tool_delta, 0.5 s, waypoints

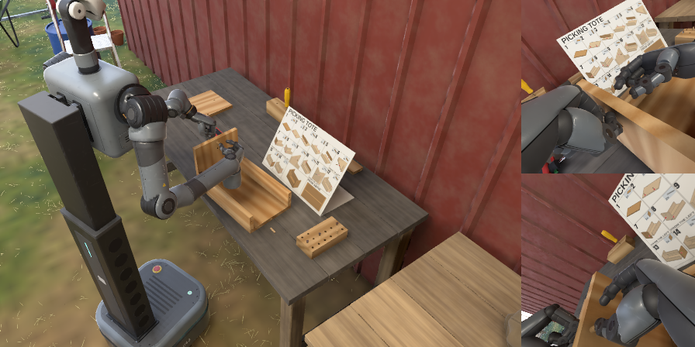R -165 1066 1417, -63 -1 78, 76 21 62, 8, tips 17 29 123, 25 63 125, 6 44 75, -13 40 66. L -238 1079 1463, 7 97 -24, -96 0 -28, 0, tips 36 -62 103, 25 -42 64, 6 -40 65, -13 -37 59. Base. Camera 2048, -1 66 76, 100 1 0

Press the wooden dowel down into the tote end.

R500501515500500500499t500501500i500500500m500500500r500500500 L510496503499500501500t503494497i500500500m500501500r500500500 B500500500
